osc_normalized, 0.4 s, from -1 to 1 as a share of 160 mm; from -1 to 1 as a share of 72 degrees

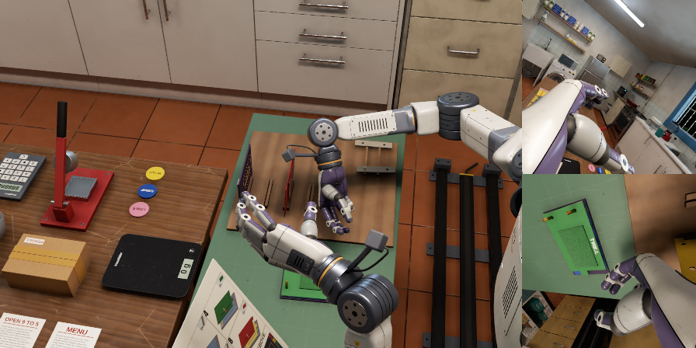R 439 -274 111, -59 79 -17, 22 -4 -97, 30, tips 15 25 124, 23 69 125, 6 70 125, -10 41 66, -21 39 60. L 532 29 487, 38 -92 -11, -88 -33 -34, 96, tips 15 12 123, 21 -106 124, 4 -106 125, -13 -107 122, -28 -104 102. Base. Camera 378 761 1304, 17 -69 -71, -98 -20 -4

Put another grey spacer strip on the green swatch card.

[-0.002, 0.000, 0.004, 0.000, 0.000, 0.000, 0.25, -0.001, -0.059, 0.006, -0.006, 0.069, 0.012, -0.006, -0.056, -0.023, 0.000, 0.000, 0.000, 0.000, 0.000, 0.000, 0.000, 0.000, 0.000, 0.000, 0.000, 0.000, -1.00, 0.000, 0.000, 0.000, 0.000, 0.000, 0.000, 0.000, 0.000, 0.000, 0.000, 0.000, 0.000, 0.000, 0.000, 0.000, 0.000, 0.000, 0.000]
